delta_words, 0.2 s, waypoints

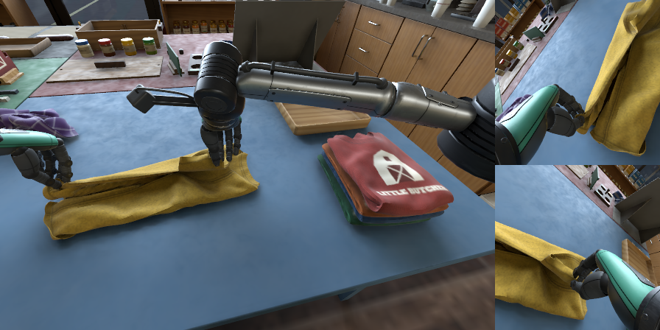R -58 313 327, 2 99 -12, -15 12 98, 0, tips 16 41 123, 22 55 126, 5 53 125, -13 48 122, -28 50 110. L -372 333 275, -2 99 -13, -22 -13 -97, 0, tips 16 -40 123, 21 -53 125, 4 -53 124, -13 -48 122, -28 -51 109. Base. Head -6 30. Camera 377, 2 71 70, 100 -3 0

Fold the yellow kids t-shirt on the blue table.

R down 9 near 7 tipaway 0t501515494i499489496m500497498r500501500l500500500 L right 1 down 4 near 4 tipnear 1 cw 2t501488495i499508496m500503499r500500500l500500500 B500500500 E500499
